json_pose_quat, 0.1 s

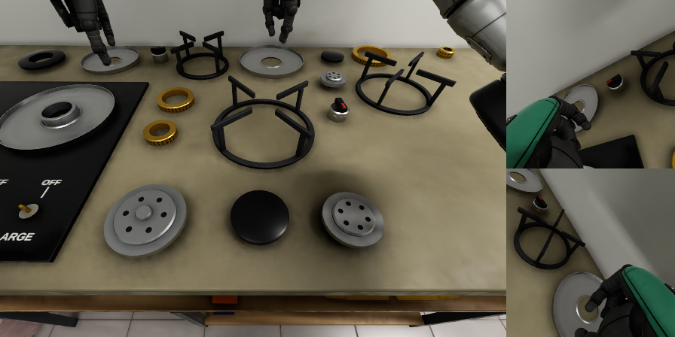R 750 -67 102, 0 1 -100, 86 52 0, 12, tips 15 28 125, 15 65 126, 6 43 74, -10 40 66, -21 39 60. L 689 257 98, -1 -1 -100, -97 -25 1, 44, tips 15 -6 125, 15 -87 125, 6 -44 74, -10 -40 66, -21 -39 60. Base. Camera 243 -4 281, 63 -2 -78, -2 -100 1
{"right": {"position": [0.750, -0.067, 0.102], "rotation": [0.004, -0.491, -0.871, -0.003], "gripper": 0.012, "thumb": [0.015, 0.028, 0.125], "index": [0.015, 0.065, 0.126], "middle": [0.006, 0.043, 0.074], "ring": [-0.010, 0.040, 0.066], "little": [-0.021, 0.039, 0.060]}, "left": {"position": [0.689, 0.257, 0.098], "rotation": [0.006, 0.791, -0.612, 0.001], "gripper": 0.044, "thumb": [0.015, -0.006, 0.125], "index": [0.015, -0.087, 0.125], "middle": [0.006, -0.044, 0.074], "ring": [-0.010, -0.040, 0.066], "little": [-0.021, -0.039, 0.060]}, "base": [0.000, 0.000, 0.000]}

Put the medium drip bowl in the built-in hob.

{"right": {"position": [0.749, -0.065, 0.104], "rotation": [0.002, -0.491, -0.871, -0.002], "gripper": 0.011, "index": [0.015, 0.064, 0.126], "middle": [0.006, 0.044, 0.075], "little": [-0.022, 0.039, 0.059]}, "left": {"position": [0.688, 0.259, 0.099], "rotation": [0.006, 0.791, -0.612, 0.003], "thumb": [0.015, -0.007, 0.125], "index": [0.015, -0.087, 0.126]}, "base": [0.005, -0.007, -0.040]}
